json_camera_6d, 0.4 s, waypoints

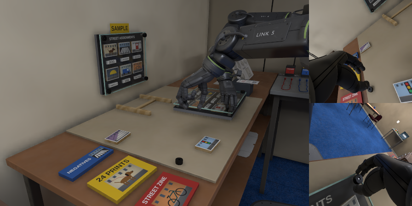R 319 22 954, 2 95 32, 3 32 -95, 25, tips 9 21 104, 21 57 105, 5 59 105, -8 36 48, -18 34 43. L 113 6 664, 2 95 32, 95 8 -30, 25, tips 12 -20 104, 20 -58 106, 5 -59 105, -8 -34 55, -18 -33 50. Base. Camera 394, -2 -95 -32
{"right": {"position": [0.319, 0.022, 0.954], "rotation": [0.999, -0.032, 0.026, 0.034, 0.319, -0.947], "gripper": 0.025, "thumb": [0.009, 0.021, 0.104], "index": [0.021, 0.057, 0.105], "middle": [0.005, 0.059, 0.105], "ring": [-0.008, 0.036, 0.048], "little": [-0.018, 0.034, 0.043]}, "left": {"position": [0.113, 0.006, 0.664], "rotation": [0.307, -0.314, 0.899, 0.952, 0.082, -0.296], "gripper": 0.025, "thumb": [0.012, -0.020, 0.104], "index": [0.020, -0.058, 0.106], "middle": [0.005, -0.059, 0.105], "ring": [-0.008, -0.034, 0.055], "little": [-0.018, -0.033, 0.050]}, "base": [0.000, 0.000, 0.000]}

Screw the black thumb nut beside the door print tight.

{"right": {"position": [0.317, 0.019, 0.952], "rotation": [0.742, -0.230, 0.630, 0.671, 0.227, -0.706], "gripper": 0.026, "thumb": [0.012, 0.020, 0.104], "index": [0.020, 0.059, 0.105], "middle": [0.005, 0.058, 0.105], "ring": [-0.008, 0.034, 0.054], "little": [-0.017, 0.033, 0.049]}, "left": {"position": [0.112, 0.006, 0.664], "rotation": [0.307, -0.313, 0.899, 0.952, 0.081, -0.296], "gripper": 0.025, "thumb": [0.012, -0.020, 0.104], "index": [0.020, -0.058, 0.106], "middle": [0.005, -0.059, 0.105], "ring": [-0.008, -0.034, 0.055], "little": [-0.018, -0.033, 0.050]}, "base": [0.000, 0.000, 0.000]}
